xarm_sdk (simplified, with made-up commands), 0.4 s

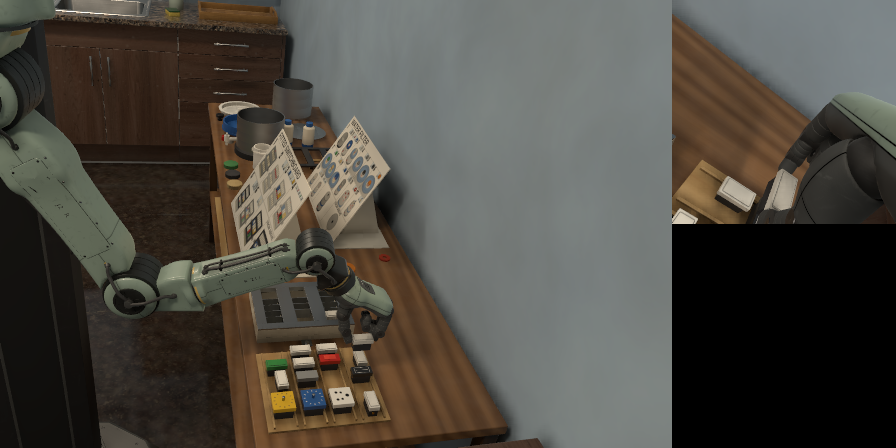R 381 571 114, 2 2 -100, 38 92 3, 24, tips 19 26 148, 20 84 150, 8 53 78, -13 50 69. Base. Camera 1085 -116 927, -67 55 -49, 58 81 12
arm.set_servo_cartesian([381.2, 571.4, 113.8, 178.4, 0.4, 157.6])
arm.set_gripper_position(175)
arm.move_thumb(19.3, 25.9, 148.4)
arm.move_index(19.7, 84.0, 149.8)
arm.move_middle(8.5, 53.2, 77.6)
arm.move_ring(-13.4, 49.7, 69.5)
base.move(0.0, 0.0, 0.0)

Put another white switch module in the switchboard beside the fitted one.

arm.set_servo_cartesian([292.4, 597.7, 116.1, 178.4, 0.4, 158.1])
arm.set_gripper_position(63)
arm.move_thumb(20.7, 45.1, 144.4)
arm.move_index(22.3, 65.8, 145.7)
arm.move_middle(8.5, 54.0, 76.3)
arm.move_ring(-13.4, 52.0, 67.6)
base.move(0.1, 0.0, 0.0)
